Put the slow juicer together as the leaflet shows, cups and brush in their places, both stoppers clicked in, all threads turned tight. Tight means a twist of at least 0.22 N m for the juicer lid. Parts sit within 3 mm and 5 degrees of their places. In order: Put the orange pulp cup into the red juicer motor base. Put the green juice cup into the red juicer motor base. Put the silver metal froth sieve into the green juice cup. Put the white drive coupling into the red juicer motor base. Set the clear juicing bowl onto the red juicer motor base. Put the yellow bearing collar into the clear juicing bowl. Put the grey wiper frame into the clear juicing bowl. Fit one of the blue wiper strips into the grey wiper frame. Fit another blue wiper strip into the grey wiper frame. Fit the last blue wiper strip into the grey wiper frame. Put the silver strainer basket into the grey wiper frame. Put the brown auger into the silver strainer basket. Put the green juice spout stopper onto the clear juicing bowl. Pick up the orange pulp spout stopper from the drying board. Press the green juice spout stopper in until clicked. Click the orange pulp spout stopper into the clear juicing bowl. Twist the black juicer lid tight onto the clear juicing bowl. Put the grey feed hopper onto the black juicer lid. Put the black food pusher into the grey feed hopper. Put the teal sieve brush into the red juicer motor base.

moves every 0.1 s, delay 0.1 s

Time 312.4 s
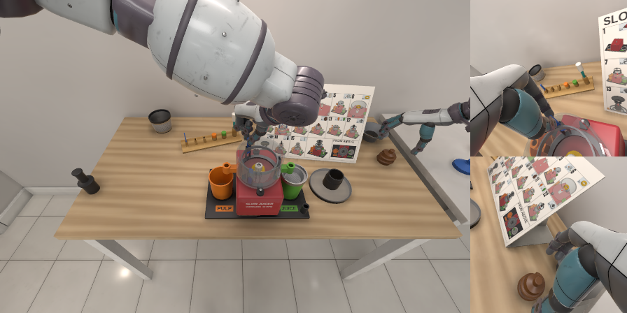C548 R657636390499600500436500577095t521500653i534615655m509616655e657576264 L509604363494600508566510425000t521451653i525432655m509444578e430501329 E500548

hold
Lt501495498i501506498
Lt500498499i500502499
Lt500501500i500499500
hold
Lt500501500i500499500
Li500498500
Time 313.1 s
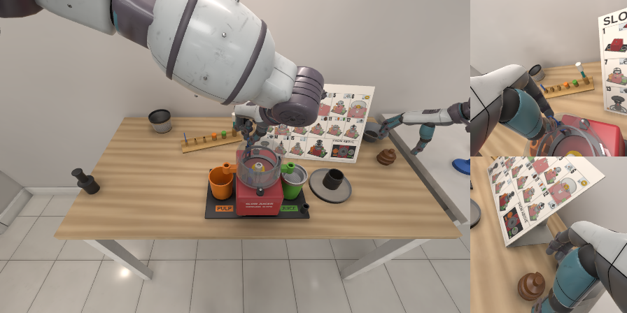C548 R657636390499600500436500577095t521500653i534615655m509616655e657576264 L509604363494600508566510425000t521453653i525431655m509444578e430501329 E500548

Lt500503500i499496500
Lt500506500i499493500m500502503
Li499492500m500500505
Li499492501m500501510
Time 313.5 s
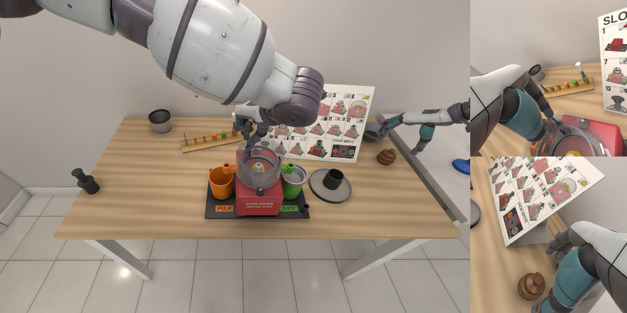C548 R657636390499600500436500577095t521500653i534615655m509616655e657576264 L510604363495600508566510425000t521456653i524429654m509444579e430501329 E500548

L500499500i499495501m500499506
L500490500i500500501m500500503
L499481501i500503500m500500503
L496481503500503500500m500500503
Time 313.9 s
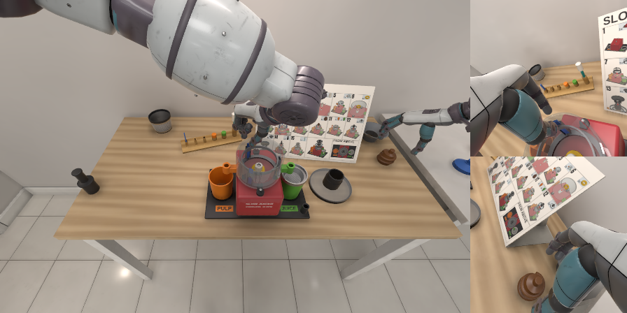C548 R657636390499600500436500577095t521500653i534615655m509616655e657576263 L509603362495600508566509425006t521459653i523421655m509445587e429501329 E500548

L492488506500507500500
L486496510499512500500m500500503e476492492
L480502515499516500500
L477507517499518500500
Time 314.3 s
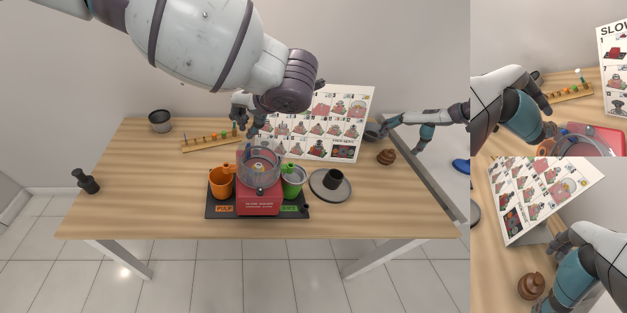C548 R657636390499600500436500577095t521500653i534615655m509616655e656576264 L506598365495600508558509419005t521459653i524424655m509445590e422497326 E500548

L476512517498519499500m500501501
L475514517499519499500e459509489
L476514518499519499500e459507487
L476514517499520499500e460509486
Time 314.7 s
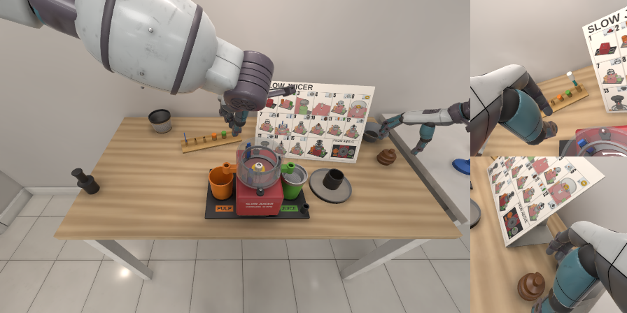C548 R657636390499600500436500577095t521500653i534615655m509616655e657576264 L496602372497600507534507406004t521459653i524424655m509446593e406499322 E500548

L476514517500520499500
L476514517500519499500
L476515517499519499500e460522485
L476515518500520498500e459529484
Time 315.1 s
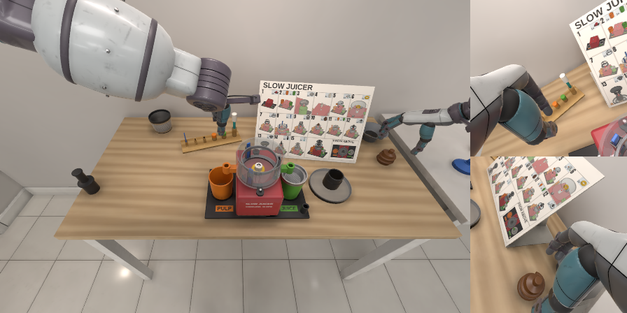C548 R657636390499600500436500577095t521500653i534615655m509616655e657576264 L486608380499600506506506400004t521459653i524424655m509446593e391503316 E500548

L476515518500520498500e465523484
L475514518500519498500e470518484
L476515517500519499500e472523486
Re501498500 L476515518500519499500e475525487
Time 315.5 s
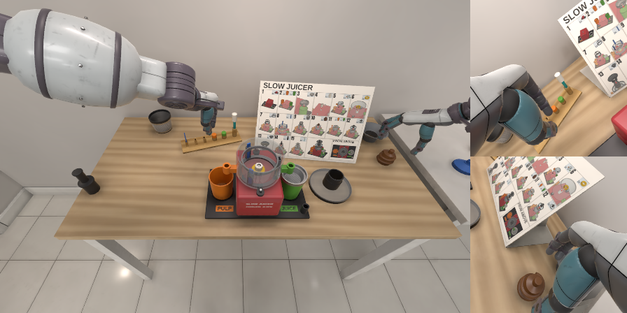C548 R657636390500600500436500577095t521500653i534615655m509616655e657576264 L477614387501600505477506403004t521459653i524424655m509446593e377512310 E500548

L477514518500519498500e479522488
L477513517500519498500e484515490
L477515516500518499500e489517494
L479513516500517499500e492515496
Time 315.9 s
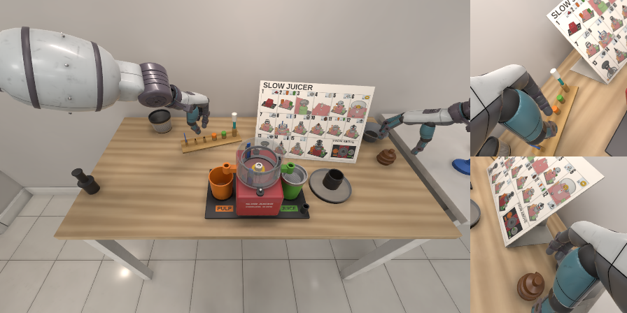C548 R657635390500600500436500577095t521500653i534615655m509616655e657576264 L467620394504600505450506413004t521459653i524424655m509446593e368520306 E500548

L482510515500516498500
L483512514500515499500e493526497
L482511515501515499500e490542495
L480513514501516499500e492547496
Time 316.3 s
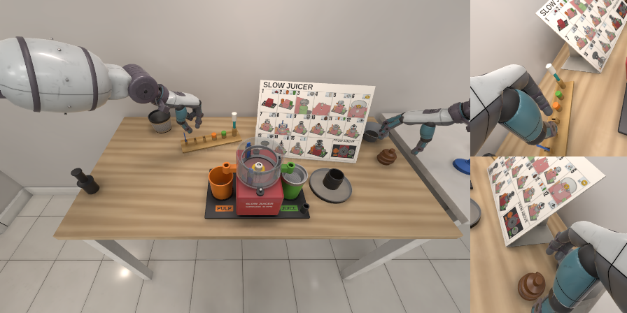C548 R657636390499600500436500577095t521500653i534615655m509616655e657576264 L458625401506600504431507428004t521459653i524424655m509446593e365529304 E500548

L478515514501517499500e496548497
L479512516501518498500e502541500
L482511513501516499500
L487510510501512499500
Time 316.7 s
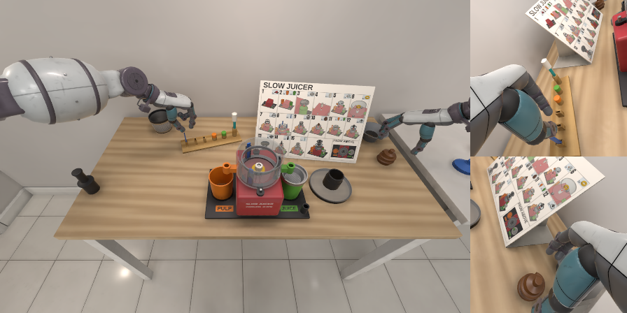C548 R657636390500600500436500577096t521500653i534615655m509616655e657576264 L450630408508600504416509447004t521459653i524424655m509446593e364548303 E500548

L493504506501506500500
hold
hold
hold
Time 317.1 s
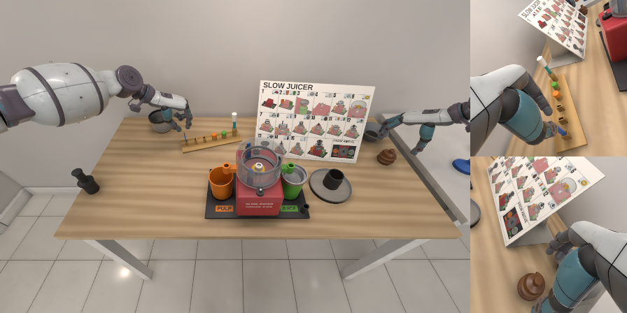C548 R657636390499600500436500577095t521500653i534615655m509616655e657576264 L446632410509600504410510457004t521459653i524424655m509446593e365553304 E500548

L499506504t500501500i500499500
L498513507
L498517506
L499517504
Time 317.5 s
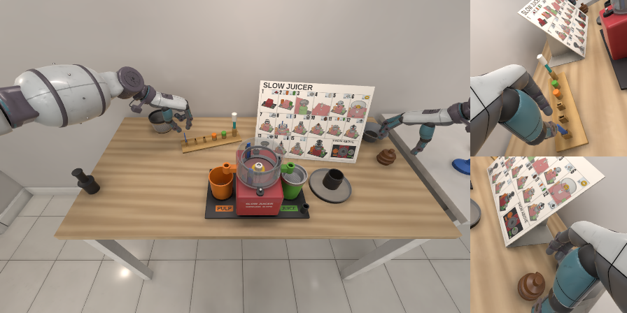C548 R657636390499600500436500577095t521500653i534615655m509616655e657576264 L445635412509600504410510456005t521460653i524424655m509446593e367555305 E500548

L500515502500500500500
L501514500e504505502
L500508500
hold
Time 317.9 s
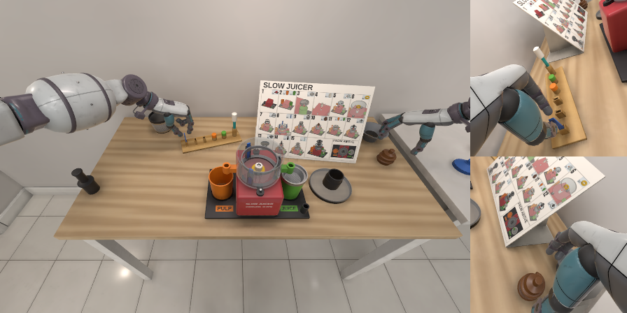C548 R657636390500600500436500577095t521500653i534615655m509616655e657576264 L445642413509600503410509457005t521460653i524424655m509446593e369559306 E500548

hold
hold
Lt500498500i500502500
Lt500495500i500505500
hold
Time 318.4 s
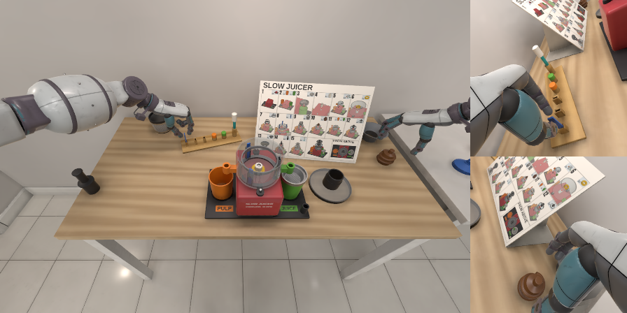C548 R657636390499600500436500577095t521500653i534615655m509616655e657576264 L445643413509600503410510457005t521460653i524424655m509446593e369559307 E500548

Lt501496500i501506500
Lt501496500i501506500
Lt500496500i501506500
Lt500496500i501505500
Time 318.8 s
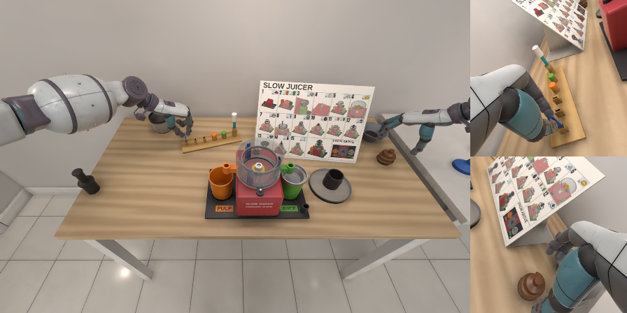C548 R657636390499600500436500577095t521500653i534615655m509616655e657576264 L445643413509600503410510457000t522455653i524431655m509446593e369559307 E500548

Lt500499500i500503499
Lt501496498i501506497m500500498
Lt501492497i501508497m500501496
L500499500t501490497i501505498
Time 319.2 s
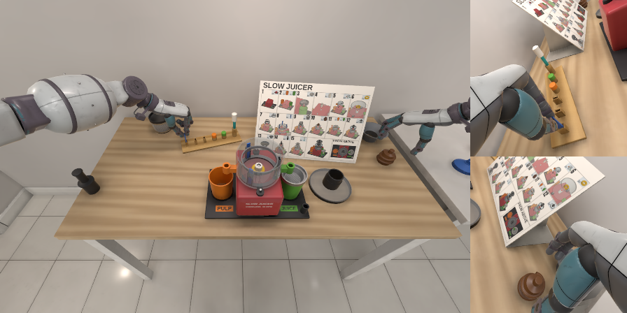C548 R657636390499600500436500577095t521500653i534615655m509616655e657576264 L445642413509600503410510457000t521455654i525435655m509446592e369559307 E500548

L500490500t501490497i500503498m500500496
L500479500m500500496
L500468500m500500496
L502463498500501500500m500500496e495480499
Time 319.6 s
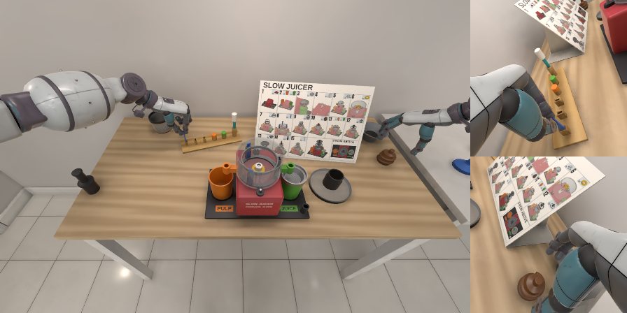C548 R657636390499600500436500577095t521500653i534615655m509616655e657576264 L445638413509600504411510456000t521456654i525437655m509446587e368557306 E500548

L511463493e495477499
L521466486499502500500m500500496e496479499
L530471478499503500500e496482498
L536472475500503500500e497482498
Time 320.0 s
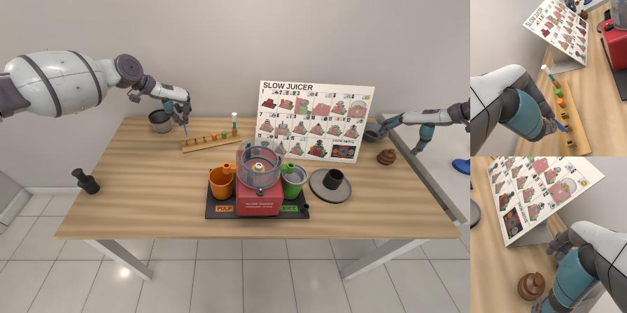C548 R657636390499600500436500577095t521500653i534615655m509616655e657576264 L450623409509600503410510458000t521456653i525437655m509446583e366548305 E500548

L539474472500503500500t502490497i501502498m500499498e500482501
L539473472500504500500e502482502
L539474472499504500500e503484503
L539473473499503500500i500507498m500498499e505482504
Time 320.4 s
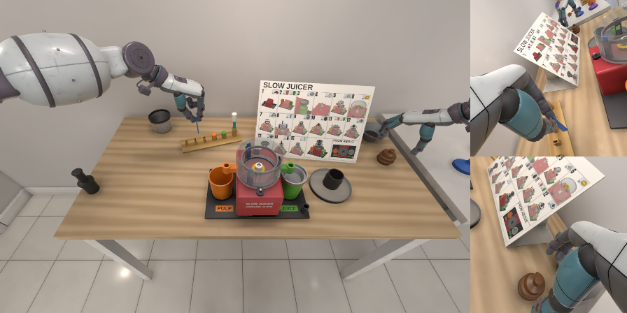C548 R657636390499600500436500577095t521500653i534615655m509616655e657576264 L466611398509600503408509462000t522453653i525434655m509446580e365540305 E500548

L538475473499503500500e507481505
L539471474500503499500
L538474472499503499500
L539475472499504500500e510483507
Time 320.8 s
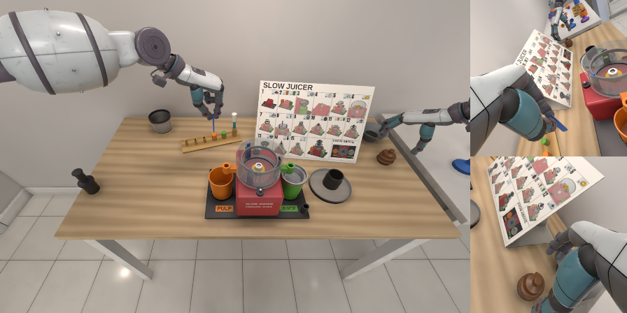C548 R657636390499600500436500577095t521500653i534615655m509616655e657576264 L483599387509600503406509466000t522452652i525433655m509444579e368532307 E500548

L539474473500504500500e514480509
L540476472500503500500e515481509
L541479471500503500500e517483510
L541484470499504500500e521483512
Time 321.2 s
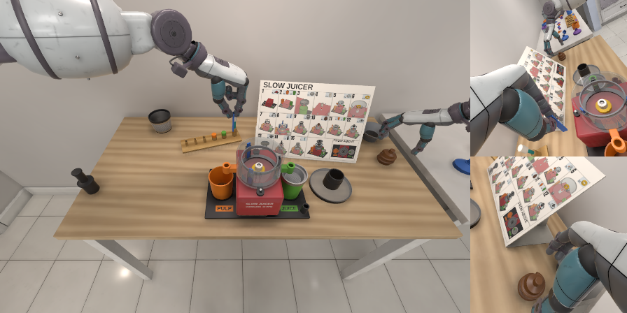C548 R657636390499600500436500577095t521500653i534615655m509616655e657576263 L500588374509600502405509471000t522452653i525433655m509444579e373523310 E500548

L542490470499504499500e524483513
L544494470500504499500
L544498469500504500500
L541500472500503500500
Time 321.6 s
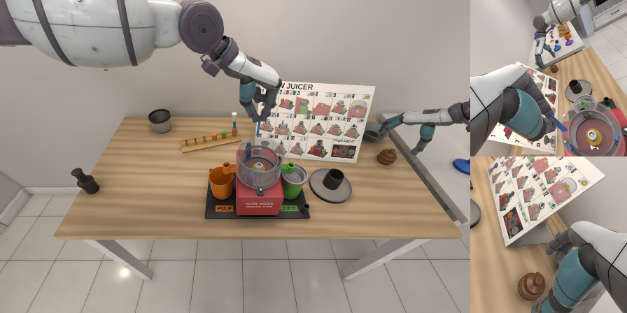C548 R657636390499600499436500577095t521500653i534615655m509616655e657576263 L518583361509600501403509477000t522452653i525433655m509444579e383516316 E500548

L531510478500502499500e522495511
L519519486500502499500e515500508
L508523493
L502522498
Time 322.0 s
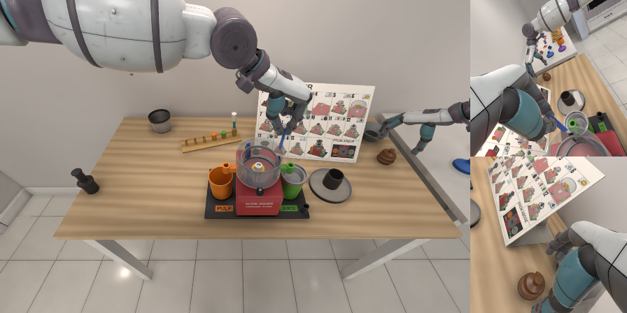C548 R657636390499600500436500577095t521500653i534615655m509616655e657576264 L532587352509600501402509480000t522452652i525433655m509444579e393513321 E500548

L499514500
L499505500
hold
hold
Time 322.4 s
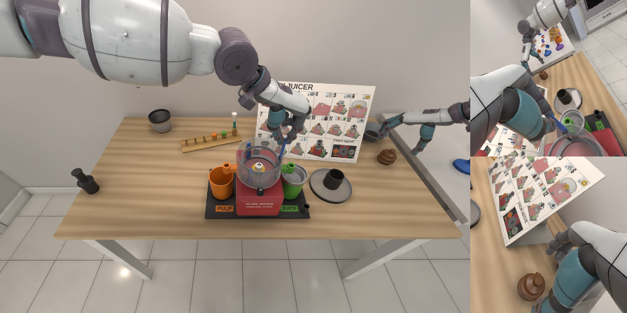C548 R657636390499600500436500577095t521500653i534615655m509616655e657576263 L533593351509600501402509481000t522452652i525433655m509444579e394516322 E500548

L500502502501500498500
L499504503501499497500
L498505504501499497500
L498506503502499497500
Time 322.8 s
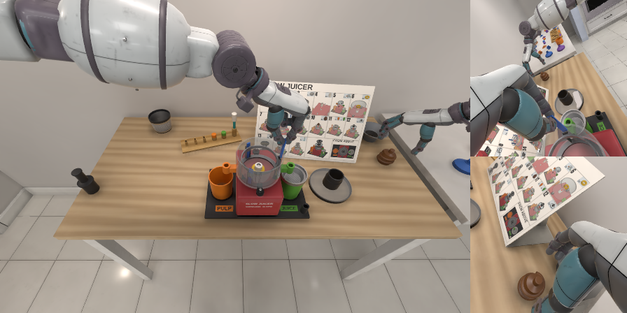C548 R657636390499600500436500577095t521500653i534615655m509616655e657576264 L532594351512599502403512480000t522452653i525433655m509444579e393518322 E500548

L499510501
L500512500
L500513500
L500514501e503504502
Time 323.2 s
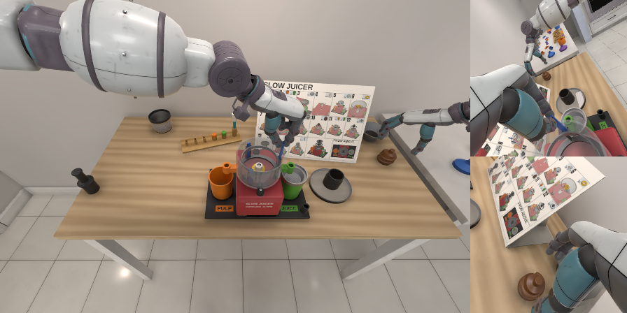C548 R657635390499600500436500577095t521500653i534615655m509616655e657576264 L532598352514599503403515480000t522452653i525433655m509444579e392521322 E500548

L500514500e503504502
L500512500e503505502
L500508500e501504501
hold
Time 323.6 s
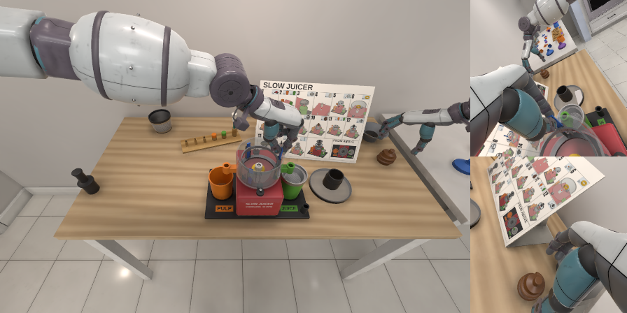C548 R657636390499600500436500577095t521500653i534615655m509616655e657576264 L532604352514599503403514479000t522452652i525433655m509444579e392523323 E500548

hold
hold
Lt501497499i501504498
Lt500499500i500501500
Lt500501500i500499500
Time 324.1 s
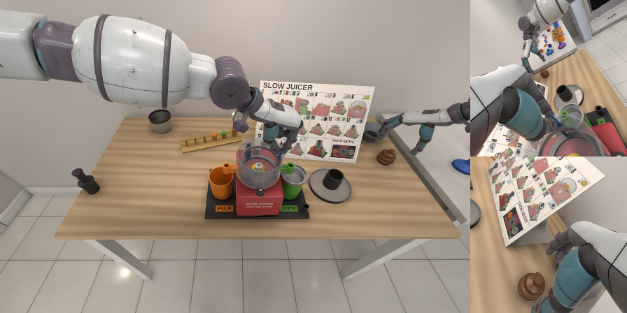C548 R657636390499600500436500577095t521500653i534615655m509616655e657576264 L532604353514599504403515479000t522453653i525433655m509444579e392523323 E500548

Li500499500
Lt500501500i500498500
hold
Lt500505500i499494500m500500501
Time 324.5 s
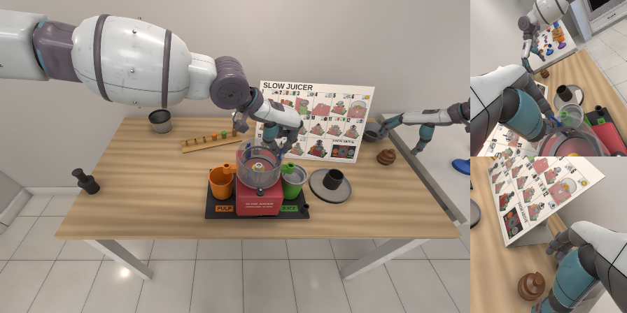C548 R657636390499600500436500577095t521500653i534615655m509616655e657576264 L532604353514599504403515479000t521455653i525432655m509444579e393523323 E500548

Lt500507500i498490500m500501506
Li498489499m500500506
Lt500502500i499494499m500501505
L500494500t500499500i500499500m500503506
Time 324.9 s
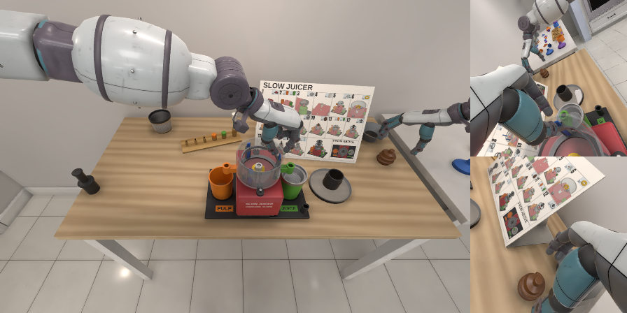C548 R657636390499600500436500577095t521500653i534615655m509616655e657576264 L532605353514599504403515480006t521461653i524424655m509444583e393524323 E500548

L500484500i500502501m500502506
L496480503m500501505
L488484509500498500500i500502500
L476492517499496501500m500499502e485497491
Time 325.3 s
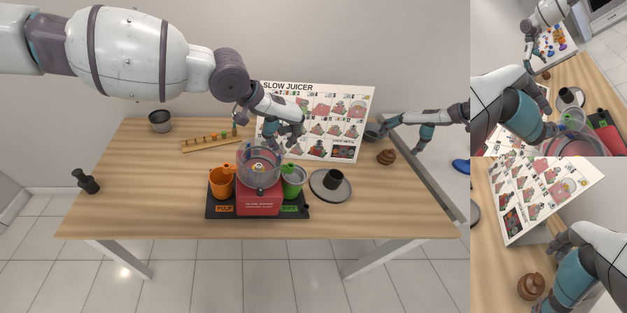C548 R657636390499600500436500577095t521500653i534615655m509616655e657576264 L531599353514599504403515480005t521460653i523423655m509447590e391522322 E500548

L465498526498495501500m500499502e479501488
L459503532498494501500e474508486
L456507534499493501500e475511486
L456511533499493502500e478510487
